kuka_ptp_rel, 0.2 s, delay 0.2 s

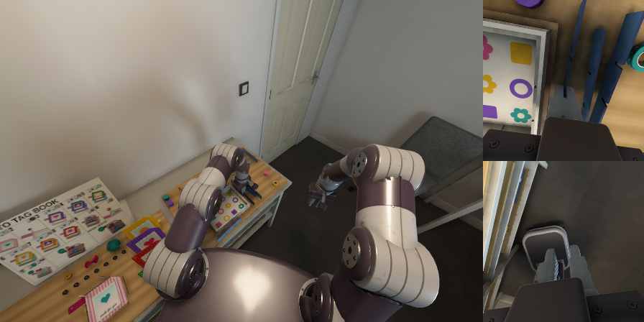R joints 6 23 35 92 1 30 -7, 442 -230 1021, 0 0 -100, 0 -100 0, 20. L joints -8 69 9 74 0 27 61, 529 125 869, 1 0 -100, 80 -61 1, 2. Torso joints 837. Base. Camera 21 16 1711, 65 14 -74, 21 -98 0

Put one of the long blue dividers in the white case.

L: PTP_REL {A1 0.02, A2 -0.52, A3 0.03, A4 0.40, A5 0.00, A6 0.08, A7 -0.02}
L: GRIP(0.0)
